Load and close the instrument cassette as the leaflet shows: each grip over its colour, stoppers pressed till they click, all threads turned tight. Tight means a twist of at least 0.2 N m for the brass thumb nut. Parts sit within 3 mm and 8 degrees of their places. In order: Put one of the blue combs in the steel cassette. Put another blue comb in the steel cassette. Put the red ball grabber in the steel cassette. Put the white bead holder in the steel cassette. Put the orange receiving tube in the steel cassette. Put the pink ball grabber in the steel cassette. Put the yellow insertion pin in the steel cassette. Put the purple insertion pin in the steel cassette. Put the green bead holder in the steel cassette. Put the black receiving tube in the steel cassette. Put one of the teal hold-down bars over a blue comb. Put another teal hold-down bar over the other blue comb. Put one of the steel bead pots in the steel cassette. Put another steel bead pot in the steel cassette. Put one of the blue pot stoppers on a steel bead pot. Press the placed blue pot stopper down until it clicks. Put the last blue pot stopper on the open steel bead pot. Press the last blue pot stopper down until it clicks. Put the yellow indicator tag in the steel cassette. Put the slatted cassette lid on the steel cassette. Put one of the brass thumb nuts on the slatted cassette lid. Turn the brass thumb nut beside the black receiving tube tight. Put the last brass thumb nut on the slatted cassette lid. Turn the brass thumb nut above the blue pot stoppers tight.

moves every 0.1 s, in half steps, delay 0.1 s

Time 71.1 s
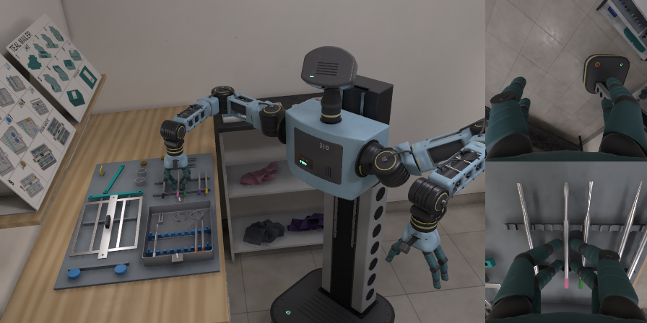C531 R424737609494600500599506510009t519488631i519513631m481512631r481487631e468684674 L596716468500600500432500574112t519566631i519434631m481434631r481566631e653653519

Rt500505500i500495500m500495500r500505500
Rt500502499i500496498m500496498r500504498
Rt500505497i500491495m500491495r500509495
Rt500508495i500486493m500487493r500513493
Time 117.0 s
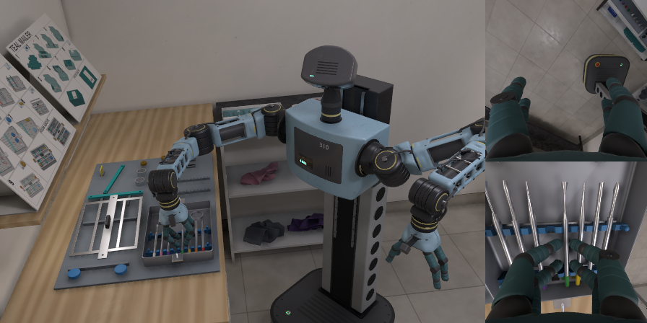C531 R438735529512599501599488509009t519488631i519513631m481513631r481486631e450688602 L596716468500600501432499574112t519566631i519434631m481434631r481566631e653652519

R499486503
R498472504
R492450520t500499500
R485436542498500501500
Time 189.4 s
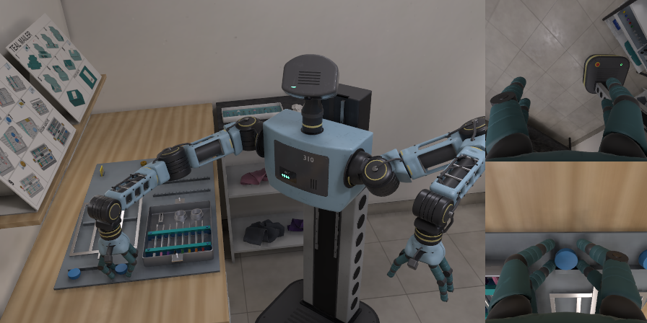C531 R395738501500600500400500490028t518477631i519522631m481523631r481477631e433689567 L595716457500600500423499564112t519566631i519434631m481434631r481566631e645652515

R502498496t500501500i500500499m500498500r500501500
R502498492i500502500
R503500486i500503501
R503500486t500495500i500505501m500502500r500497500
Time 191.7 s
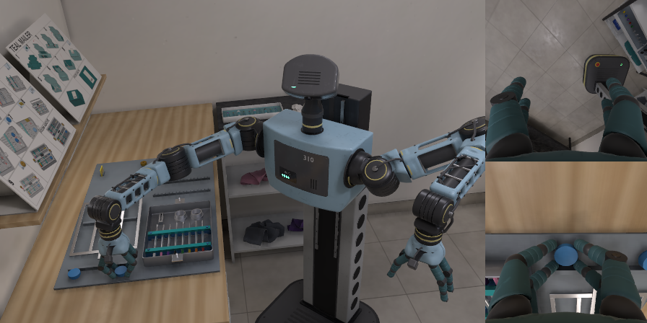C531 R396738500500600500400500490021t519480630i519518630m481518630r481481630e433689567 L595716457500600500423499564112t519566631i519434631m481434631r481566631e645652515

Rt500503501i500497501m500497501r500504501
Rt500504500i500496500m500496500r500505500
Rt500505500i500495500m500496500r500505500
Rt500501500i500499500m500499500r500501500
Rt500505498i500492497m500492497r500509497
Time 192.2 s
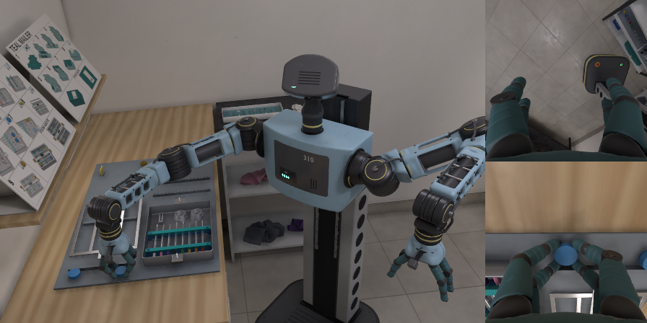C531 R396738500500600500400500490016t519484631i519516631m481516631r481484632e433689567 L595716457500600500423499564112t519566631i519434631m481434631r481566631e645652515

R499500503t500510496i500484493m500484493r500517493
Rt500513494i500479490m500478490r500522490
R499492503m500481491
R502480503
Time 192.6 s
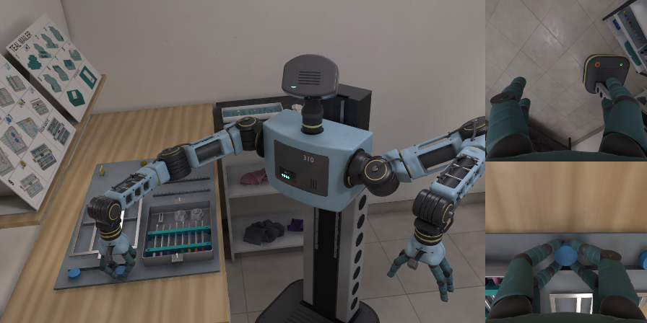C531 R395738500500600500400500490010t519487630i519513630m481512630r481487631e433689567 L595716457500600500423499564112t519566631i519434631m481434631r481566631e645652515

R507460514t499510496m500483492
R521442534e475480544
R535436561502502499500e465486576
R552444588504502499500
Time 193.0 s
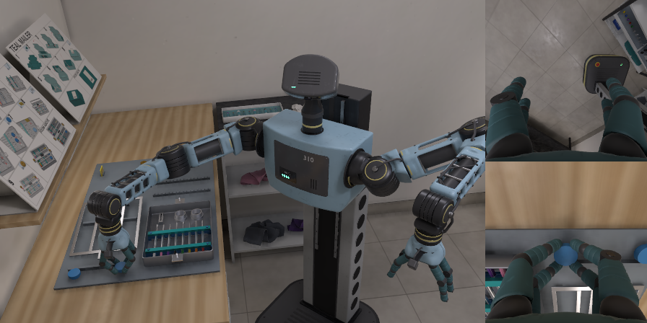C531 R397732503499600500400499490010t519487630i519513630m481512630r481487631e430687573 L595716457500600501423499564112t519566631i519434631m481434631r481566631e645651515

R563462608
R568476619507500500500
R570488622
R571492623509500499500
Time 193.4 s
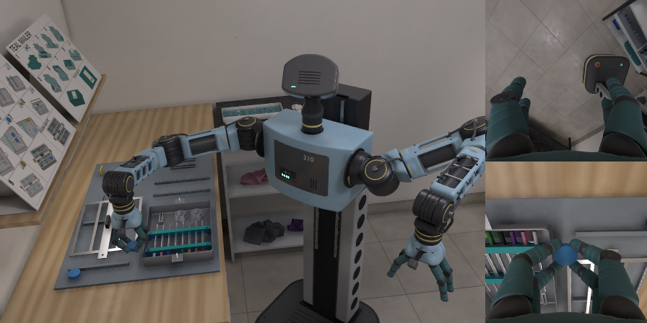C531 R406725519498600502400499491010t519487630i519513630m481512630r481487631e425689592 L595716457500600501423499564112t519566631i519434631m481434631r481566631e645651515

R573496622
R573496622508500497500
R573498622508500497500
R573500622508500497500
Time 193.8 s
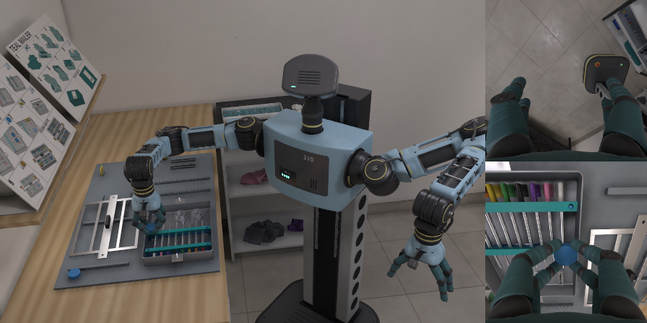C531 R417725538498600505400498491010t519487630i519513630m481512630r481487631e426689611 L595716457500600501423499564112t519566631i519434631m481434631r481566631e645651515

R571508619509500499500
R569518613509500499500
R558526594
R540532565
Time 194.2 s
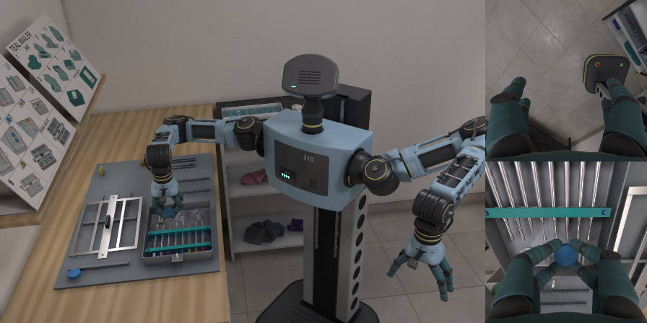C531 R428726556497600508400498490010t519487630i519513630m481512630r481487631e431686628 L595716457500600501423499564112t519566631i519434631m481434631r481566631e645651515

R523528537
hold
hold
R502504503502500499500
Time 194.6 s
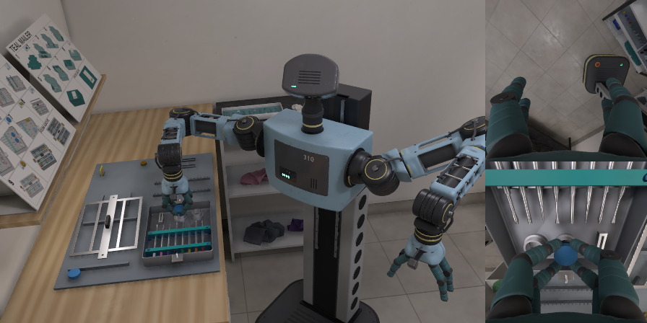C531 R432730562498600510400499491010t519487630i519513630m481512630r481487631e433685632 L595716457500600500423499564112t519566631i519434631m481434631r481566631e645651515

hold
Rt499509497i501482491m501483492r501520490
hold
R499502503
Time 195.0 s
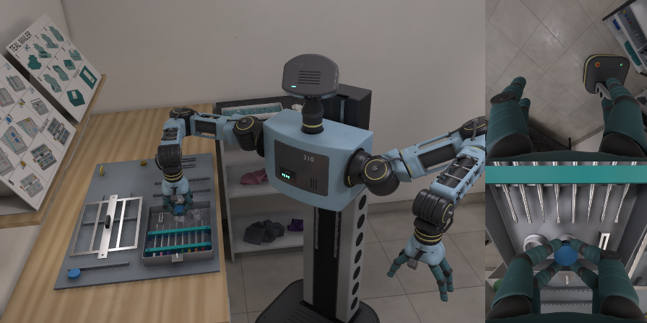C531 R432731562499599510400500491010t519487630i519513630m481512630r481487631e433685632 L595716457500600500423499564112t519566631i519434631m481434631r481566631e645651515

R499506503
R499508503
R501508502
R502506499
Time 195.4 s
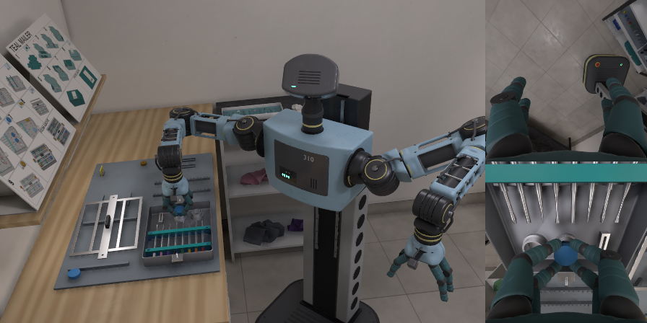C531 R432731562499599510400500491010t519486630i519513630m481512630r481487631e433685633 L595716457500600500423499564112t519566631i519434631m481434631r481566631e645651515

R502504499497500499500
R501504502492500498500
R501504504484500499500
R500504507482500498500
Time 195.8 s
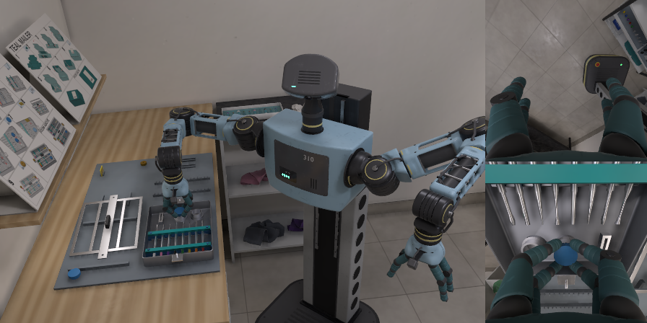C531 R432733562499600508400500491010t519486630i519513630m481512630r481487631e434684634 L595716457500600500423499564112t519566631i519434631m481434631r481566631e645651515

R502502506484500499500i501482491m501484492r501520489
R501500504490500500500
Ri501482491m501484492r501520489
Ri501482491m501483492r501520490
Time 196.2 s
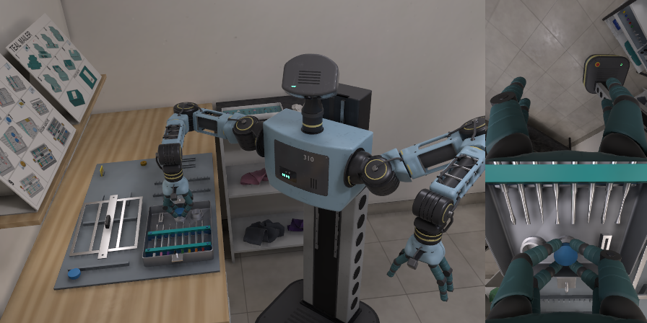C531 R432733563500600500400500491010t519487630i519513630m481512630r481487630e437682639 L595716457500600500423499564112t519566631i519434631m481434631r481566631e645651515

Ri501482491m501484492r501520490
Ri501482491m501484492r501520490
Ri501482491m501484492r501520490
Rt499505498i501491496m501492497r501510496
Rt500499500i500500501m500500501r500499500
Rt500498500i500502500m500502500r500498500
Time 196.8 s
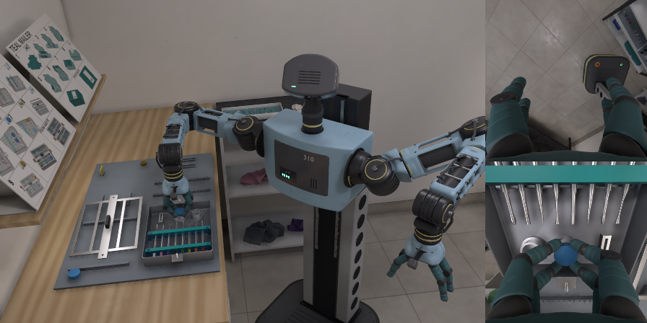C531 R432733563500600500400500491012t519486630i519514630m481513630r481486631e437682639 L595716457500600500423500564112t519566631i519434631m481434631r481566631e645651515

Rt500496500i500503500m500503500r500497500
hold
Rt500498500
hold
